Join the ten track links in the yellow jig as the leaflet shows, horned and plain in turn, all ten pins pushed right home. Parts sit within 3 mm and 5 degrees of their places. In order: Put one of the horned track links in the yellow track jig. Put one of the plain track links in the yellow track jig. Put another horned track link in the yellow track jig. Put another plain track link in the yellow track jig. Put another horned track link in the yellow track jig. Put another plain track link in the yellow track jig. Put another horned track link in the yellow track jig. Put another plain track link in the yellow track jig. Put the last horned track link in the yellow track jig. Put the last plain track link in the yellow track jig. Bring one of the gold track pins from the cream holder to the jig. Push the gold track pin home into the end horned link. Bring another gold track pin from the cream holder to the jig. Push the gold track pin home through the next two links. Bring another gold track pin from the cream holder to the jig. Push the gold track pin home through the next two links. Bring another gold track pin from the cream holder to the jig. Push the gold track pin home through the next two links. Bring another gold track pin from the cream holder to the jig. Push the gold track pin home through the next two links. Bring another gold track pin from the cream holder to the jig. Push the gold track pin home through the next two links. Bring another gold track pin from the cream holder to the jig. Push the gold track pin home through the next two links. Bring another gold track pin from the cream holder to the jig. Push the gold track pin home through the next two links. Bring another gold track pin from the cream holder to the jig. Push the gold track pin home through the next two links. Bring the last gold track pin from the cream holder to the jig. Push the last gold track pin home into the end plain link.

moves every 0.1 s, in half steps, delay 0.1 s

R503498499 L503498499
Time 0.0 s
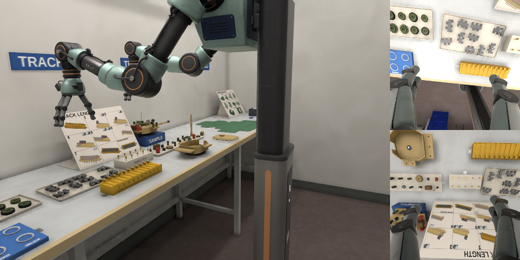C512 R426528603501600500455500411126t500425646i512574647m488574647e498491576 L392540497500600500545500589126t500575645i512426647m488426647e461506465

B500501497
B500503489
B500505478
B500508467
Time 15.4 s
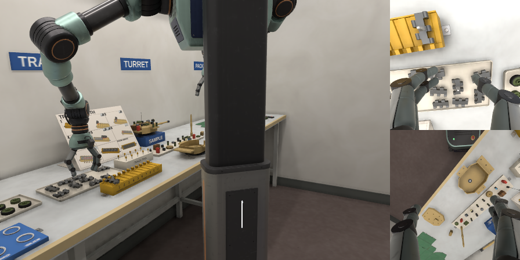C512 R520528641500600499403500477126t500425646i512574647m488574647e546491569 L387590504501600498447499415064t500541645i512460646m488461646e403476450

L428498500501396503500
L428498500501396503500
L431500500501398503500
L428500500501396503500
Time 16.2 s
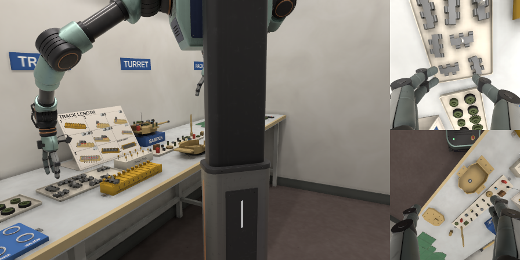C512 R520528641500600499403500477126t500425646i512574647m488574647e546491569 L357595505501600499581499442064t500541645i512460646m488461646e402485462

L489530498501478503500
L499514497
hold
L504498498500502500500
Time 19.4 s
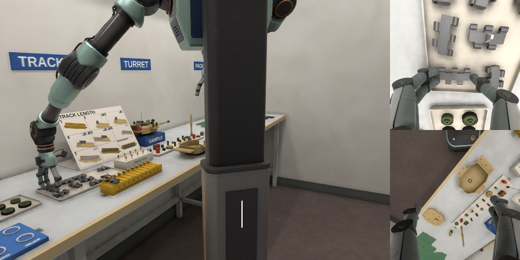C512 R520528641500600499403500477126t500425646i512574647m488574647e546491569 L356607505500600500584500445050t500534645i512465647m488469646e409497475

Lt500495499i500505499m500499500
Lt500491497i500509498m500501499
Lt500491498m500503499
Lt500489498i500513498m500506499
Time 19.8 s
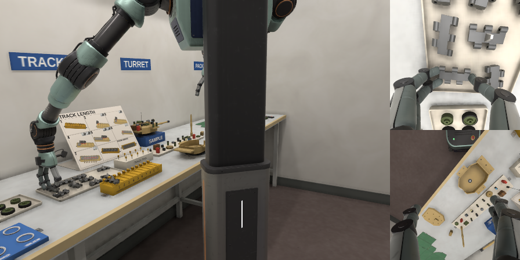C512 R520528641500600499403500477126t500425646i512574647m488574647e546491569 L356608505500600500584500445048t500533645i512465646m488470646e409497475

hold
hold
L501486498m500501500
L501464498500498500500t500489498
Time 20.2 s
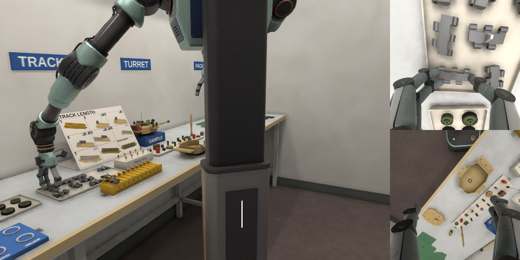C512 R520528641500600499403500477126t500425646i512574647m488574647e546491569 L356606505500600500584500445047t500532645i512465646m488472646e408496474

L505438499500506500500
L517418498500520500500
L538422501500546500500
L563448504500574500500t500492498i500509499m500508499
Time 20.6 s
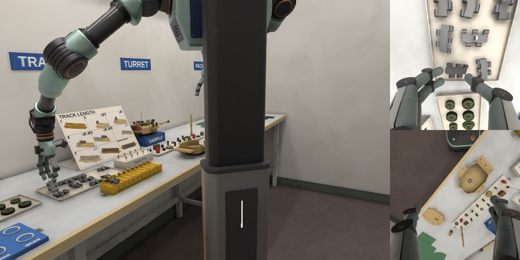C512 R520528641500600499403500477126t500425646i512574647m488574647e546491569 L361592505499600500570500428031t500522643i512476645m488473646e402484461

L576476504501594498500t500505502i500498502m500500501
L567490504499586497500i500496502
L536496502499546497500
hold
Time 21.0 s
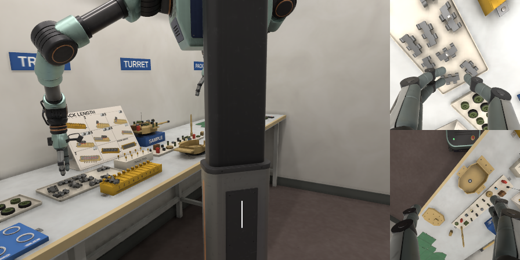C512 R520528641500600499403500477126t500425646i512574647m488574647e547491569 L371590506500600499529499404036t500527645i512474646m488474646e401478455

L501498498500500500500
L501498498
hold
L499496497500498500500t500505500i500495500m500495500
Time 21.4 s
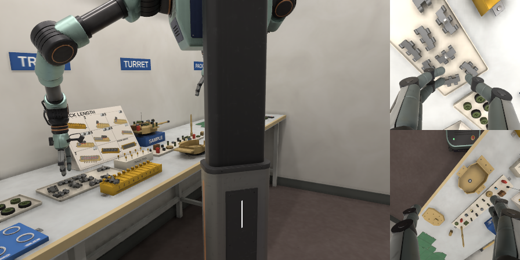C512 R520528641500600499403500477126t500425646i512574647m488574647e546491569 L371590506500600499529499404038t500528645i512473647m488473647e401478455

L484498495500486500500t500513500i500487500m500487500
L462502494502472501500i500487500
L440514491502460501500t500509500
L433526489502456501500
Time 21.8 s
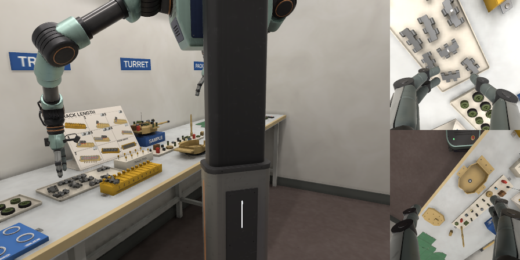C512 R520528641500600499403500477126t500425646i512574647m488574647e546491569 L363592505500600500546500411061t500540645i512462647m488462647e401481458

L457534491500470500500
L485532494500484500500
L501518498
hold
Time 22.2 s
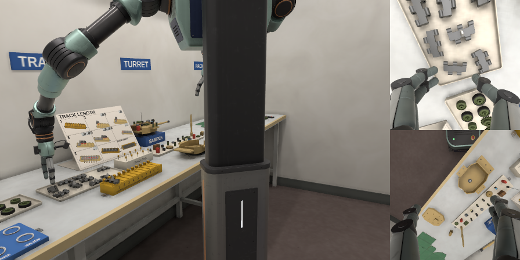C512 R520528641500600499403500477126t500425646i512574647m488574647e546491569 L357598504501600500558500419063t500541645i512460646m488461647e405489464

hold
hold
hold
hold
hold
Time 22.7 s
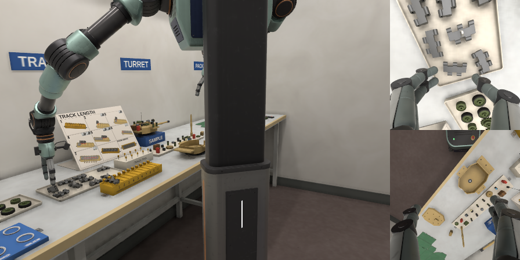C512 R520528641500600499403500477126t500425646i512574647m488574647e546491569 L357598504500600500558500419063t500541645i512460646m488461647e405489464

hold
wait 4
L502498497
hold
hold
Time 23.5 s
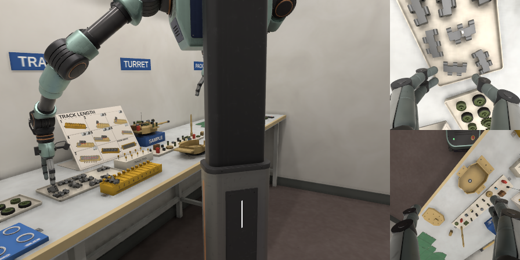C512 R520528641500600499403500477126t500425646i512574647m488574647e546491569 L357598504500600500558500419063t500541645i512460646m488461647e405489464

hold
L501496498
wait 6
L503512499
L503526499
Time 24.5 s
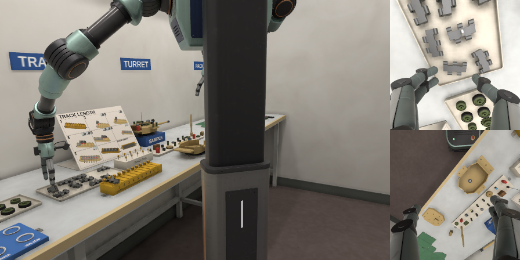C512 R520528641500600499403500477126t500425646i512574647m488574647e546491569 L357600504500600500558500419063t500541645i512460646m488461647e405489465

L504534500
L503532499
L503526499
L503518499
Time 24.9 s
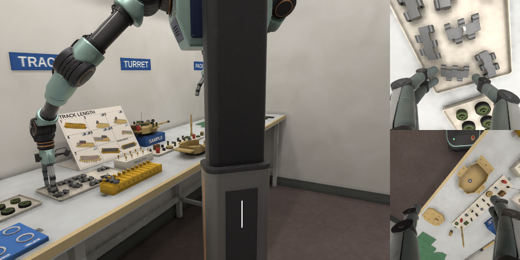C512 R520528641500600499403500477126t500425646i512574647m488574647e546491569 L357606504501600500558500419064t500541645i512460646m488461647e408495471

L503510499
L504502498
hold
Lm500499500
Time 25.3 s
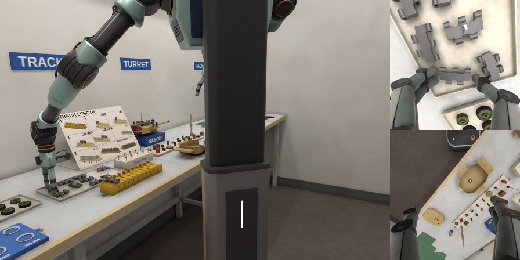C512 R520528641500600499403500477126t500425646i512574647m488574647e546491569 L357607504500600500558500419064t500541645i512460646m488460646e409496473

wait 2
Lt500492500i500508500m500508500
Lt500488500i500512500m500512500
Lt500488500i500512500m500512500
Lt500499500i500501500m500501500
